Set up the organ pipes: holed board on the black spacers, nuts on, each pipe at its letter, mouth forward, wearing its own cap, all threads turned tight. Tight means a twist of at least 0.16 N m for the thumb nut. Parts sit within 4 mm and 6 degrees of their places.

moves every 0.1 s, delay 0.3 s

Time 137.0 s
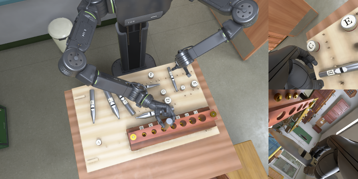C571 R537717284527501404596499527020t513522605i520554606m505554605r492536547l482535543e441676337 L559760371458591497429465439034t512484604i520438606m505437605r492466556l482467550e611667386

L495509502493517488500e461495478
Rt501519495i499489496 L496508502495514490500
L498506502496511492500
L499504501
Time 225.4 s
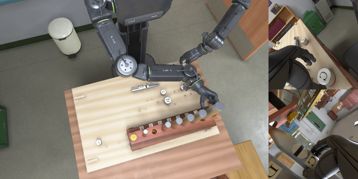C571 R586722298495500400600500495031t513517604i520560605m505560605r491536547l482535543e491706347 L578764385500600500596500527056t513495604i520427606m505427605r492466555l482467549e636688445

R498515502
R498511501
hold
R499503501
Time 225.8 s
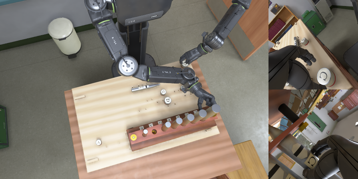C571 R585730298494500400600500494031t513517604i520560605m505560605r491536547l482535543e492712350 L578764385500600500596500527056t513495604i520427606m505427605r492466555l482467549e636688445

Rt499518496m500491497
hold
hold
Rt500509498i500496499m500495498
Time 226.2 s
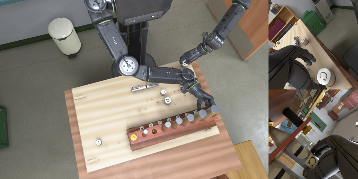C571 R586733298494500400600500494031t512517604i520560605m505560605r491536547l482535543e492713351 L578764385500600500596500527056t513495604i520427606m505427605r492466555l482467549e636688445

Rt501500500i501500500m499500500
Rt500499500i500501500m500501500
Rt500499500i500502500m500502500
Rt500499500i499502500m500502500
Rt501498500i500503500m500503500
Rt501497500
Rt501498500i500502500m500502500r500499502l500500501
Rr500498505l501498505
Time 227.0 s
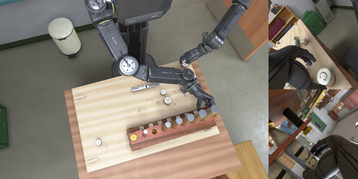C571 R586733298494500400600500494036t512514604i520563605m505563605r491536547l482535543e492713351 L578764385500600500596500527056t513495604i520427606m505427605r492466555l482467549e636688445

Ri500501500m500501500r500500504l500499504
Rt500501500r500500502l500499502
Rr500500502l501499502
Rl501499502
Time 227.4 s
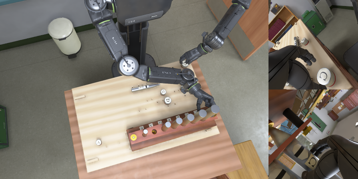C571 R586733298494500400600501494041t513512604i520565605m505565605r491535549l482534544e492713351 L578764385500600500596500527056t513495604i520427606m505427605r492466555l482467549e636688445

Rl501499502
Rr500500502
Rl500500501
Rr500500502
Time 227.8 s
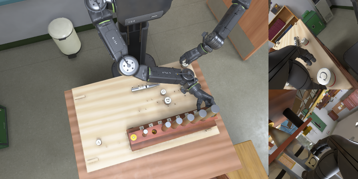C571 R586733298494500400600501494040t513513604i520566605m505566605r491534553l482533548e492713351 L578764385500600500596500527056t513495604i520427606m505427605r492466555l482467549e636688445

Re504487496
Rl500500501e508473492
Re512463491
Re515460494 L499499501
Re517461497
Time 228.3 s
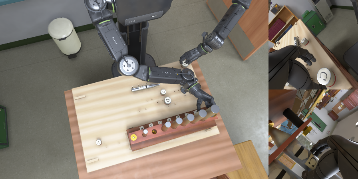C571 R586733299494500400600501494040t513513604i520566605m505566605r491534555l482532549e492712351 L578764385500600500596500527056t513495604i520427606m505427605r492466555l482467549e636688445

Re521459502
R498498505e518467504
R498497514e514478504
R498500524502502499500
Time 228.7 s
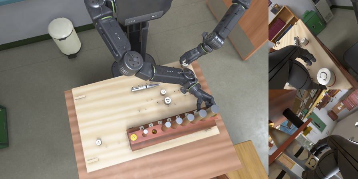C571 R586733299495499400600500495040t513513604i520566605m505566605r491534555l482532550e497700348 L578764385500600500596500527056t513495604i520427606m505427605r492466555l482467549e636688445

R497503530504504497500
R492507528508507494500
R483512522512510491500
R475515515515512489500
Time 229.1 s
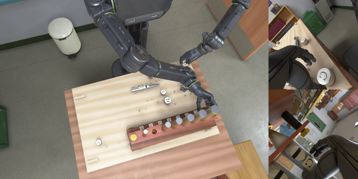C571 R586733301494499400600500494040t513513604i520566605m505566605r491534555l482532550e501691349 L578764385500600500596500527056t513495604i520427606m505427605r492466555l482467549e636688445

R471516513517513488500e495496496
R469515512517513488500e512461504
R467513512516514488500e523445511 Le500500499
R465511511516515488500e522446514
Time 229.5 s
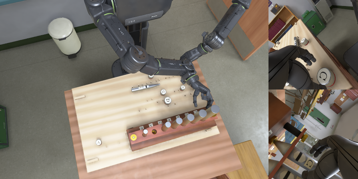C571 R581737310485513402598493484040t513513604i520566605m505566605r491534555l482532550e500693349 L578764385500600500596500527056t513495604i520427606m505427605r492466555l482467549e636688445

R463509511516516488500e512459510
R463509511517516488500e503468505
R463509512518516488500e495477499
R464510513518515488500e491482496
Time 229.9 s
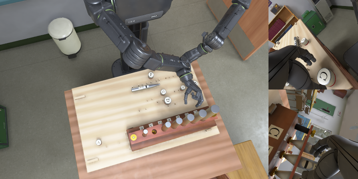C571 R571743314475534410593484468040t513513604i520566605m505566605r491534555l482532550e504680350 L578764385500600500596500527056t513495604i520427606m505427605r492466555l482467549e636688445

R465510514518515488500e486488492
R466509515517515488500e481490489
R466509516517514488500e478495487
R466509515517514488500e473496485
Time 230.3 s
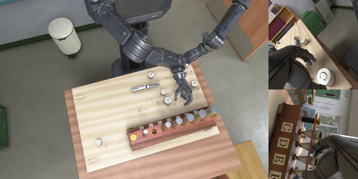C571 R558747318466556424584480449040t513513604i520566605m505566605r491534555l482532550e503671351 L578764385500600500596500527056t513495604i520427606m505427605r492466555l482467549e636688445

R465509515517514488500
R465509515517514488500
R465509516517514488500e466499485
R465509516517514488500e466499487
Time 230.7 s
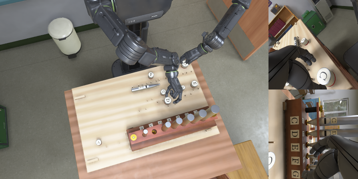C571 R547751324464574443571482432040t513513604i520566605m505566605r491534555l482532550e496668346 L578764385500600500596500527056t513495604i520427606m505427605r492466555l482467549e636688445

R465510517517514488500
R465510517518515488500
R466510517518514488500
R466511517517514488500
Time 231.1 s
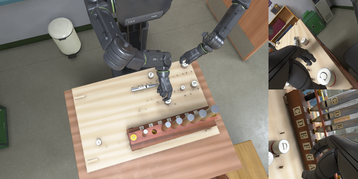C571 R536755329468588464557488419040t513513604i520566605m505566605r491534555l482532550e485667341 L578764385500600500596500527056t513495604i520427606m505427605r492466555l482467549e636688445

R465512517517514488500
R466512517517514489500e454510495
R467513518517514489500e452512497
R472514516515512490500e454517499
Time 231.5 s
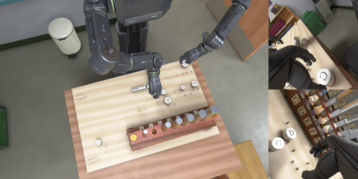C571 R525759335477597488542498409040t513513604i520566605m505566605r491534555l482532550e470670337 L578764385500600500596500527056t513495604i520427606m505427605r492466555l482467549e636688445

R478513513512510491500
R486510508508507494500
R492506505
hold
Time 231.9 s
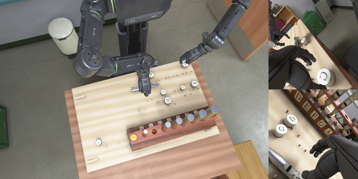C571 R515763341488599508529511405040t513513604i520566605m505566605r491534555l482532550e454674335 L578764385500600500596500527056t513495604i520427606m505427605r492466555l482467549e636688445

hold
hold
hold
hold
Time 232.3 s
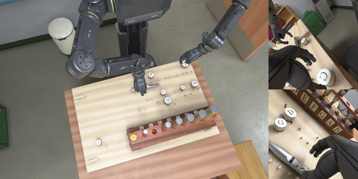C571 R511766344496598517522518404040t513513604i520566605m505566605r491534555l482532550e448678336 L578764385500600500596500527056t513495604i520427606m505427605r492466555l482467549e636687445

hold
hold
R500500500
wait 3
R498507502
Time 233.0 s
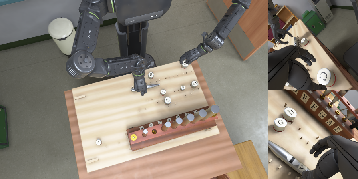C571 R511766344496598517522518404040t513513604i520566605m505566605r491534555l482532550e448678336 L578764385500600500596500527056t513495604i520427606m505427605r492466555l482467549e636687445

R498514504
R498522505
R498524505
R498523505e505515499
R498518504500499499500
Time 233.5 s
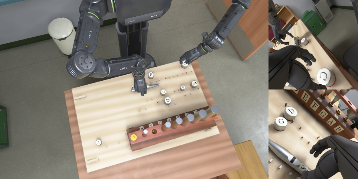C571 R511768344496598517522518404040t513513604i520566605m505566605r491534555l482532550e449679336 L578764385500600500596500527056t513495604i520427606m505427605r492466555l482467549e636687445

R498511503
hold
hold
hold
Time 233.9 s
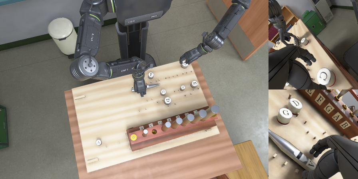C571 R511776345496598517523518404040t513513604i520566605m505566605r491534555l482532550e450685336 L578764385500600500596500527056t513495604i520427606m505427605r492466555l482467549e636688445

Rt500503500i500498500m500497500
Rt500505500i500495500m500495500
Rt500505500
Rt500505500m500495500
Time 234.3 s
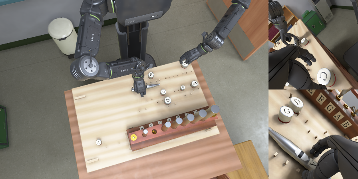C571 R511777345496599517523517404040t513513604i520566605m505566605r491534555l482532550e450686336 L578764385500600500596500527056t513495604i520427606m505427605r492466555l482467549e636688446

Rt500504500i500495500m500495500
Rt500504500m500495500
Rt500504500i500495500m500495500
Rt500504500i500495500m500495500
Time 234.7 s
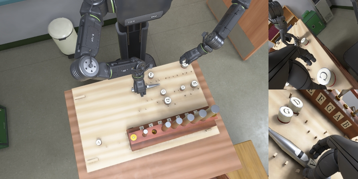C571 R511777345497599517523517404031t513518605i520564605m505560605r491534555l482532550e450686336 L578764385500600500596500527056t513495604i520427606m505427605r492466555l482467549e636688446

Rt500504500i500495500m500495500
Rt500499500i500494500m501500500
Ri500494500
Ri500494500
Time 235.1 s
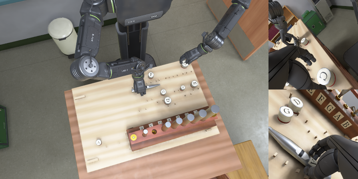C571 R511777345497599517523517404024t513522605i520562606m505555606r491534555l482532550e450686336 L578764385500600500596500527056t513495604i520427606m505427605r492466555l482467549e636688446

Ri500493500
Ri500493500
Ri500493500m499500500
Rt500502500i499497499m499499500
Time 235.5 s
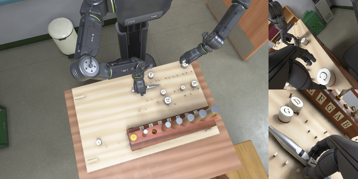C571 R511777345496598517523517404023t513520605i520556606m506555606r491534555l482532550e450686336 L578764385500600500596500527056t513495604i520427606m505427605r492466555l482467549e636688446

Rt501510498i499495498m499496499r500500499l500501499
Rt501517495i498493497m500493497r500500497l501500498
Rt502520494i498490497m500492497
Rm500492497l501500498
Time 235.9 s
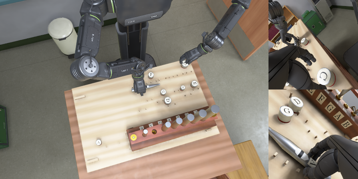C571 R511777345496598517523517404021t513520605i520553606m505555605r491534555l482532550e450686336 L578764385500600500596500527056t513495604i520427606m505427605r492466555l482467549e636688446

Ri499489497r500500498l501500498
Ri499489496r500500498
Rr500500498l500500498
hold
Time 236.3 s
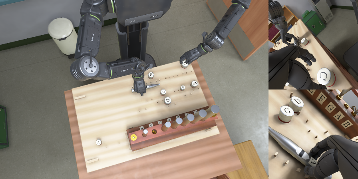C571 R511777346496598517523518404018t513523604i520553606m505553605r492534553l483533548e450686336 L578764385500600500596500527056t513495604i520427606m505427605r492466555l482467549e636688446

Rm499492497r500500498l500500498
R499495501
R499487501
R499479500499500501500i498490497r500501498l500501499
R499474500497498501500
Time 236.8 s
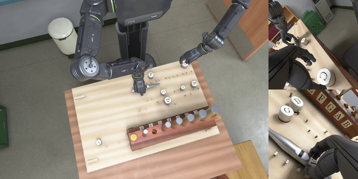C571 R511777346496598517523518404017t512523604i520552605m505553605r492534550l482533545e450686336 L578764385500600500596500527056t513495604i520427606m505427605r492466555l482467549e636688446

R501471497494494503500e505477500
R502471493489490505500e508475499
R503472489486487507500e515473500
R504473486483486507500
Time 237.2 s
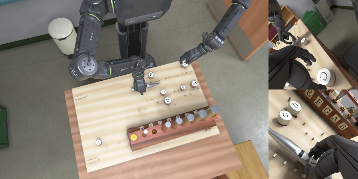C571 R511772345495599516524517404017t512523604i520553606m505553605r492535548l482533544e449682336 L578764385500600500596500527056t513495604i520427606m505427605r492466555l482467549e636688446

R504474484483485508500
R504474482482485508500
R504475482482484508500
R504476481482484507500
